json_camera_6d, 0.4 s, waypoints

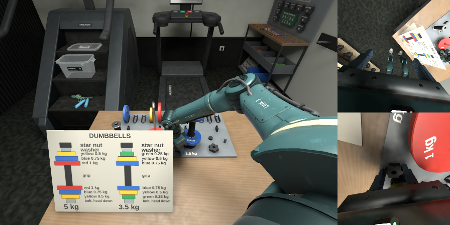R 48 169 795, 21 68 71, -51 -54 67, 48. L -451 -15 277, 0 78 63, 81 -37 46, 110. Base. Head -36 39. Camera 657, 0 -78 -63
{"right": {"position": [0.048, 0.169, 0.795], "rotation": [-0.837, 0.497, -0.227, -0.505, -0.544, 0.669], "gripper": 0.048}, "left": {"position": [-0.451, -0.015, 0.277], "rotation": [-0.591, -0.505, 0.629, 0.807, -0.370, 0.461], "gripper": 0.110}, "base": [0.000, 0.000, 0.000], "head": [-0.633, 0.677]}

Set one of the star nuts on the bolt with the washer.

{"right": {"position": [0.044, 0.164, 0.788], "rotation": [-0.838, 0.495, -0.227, -0.503, -0.544, 0.671], "gripper": 0.038}, "left": {"position": [-0.451, -0.015, 0.277], "rotation": [-0.591, -0.505, 0.629, 0.807, -0.370, 0.461], "gripper": 0.110}, "base": [0.000, 0.000, 0.000], "head": [-0.633, 0.677]}
